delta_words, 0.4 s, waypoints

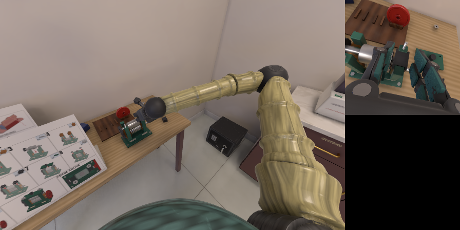R -180 427 498, -49 66 57, 76 0 65, 42. Camera 1360, 0 65 76, 100 0 0

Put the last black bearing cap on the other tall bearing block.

R right 25 up 40 away 17 tipaway 0 open 12
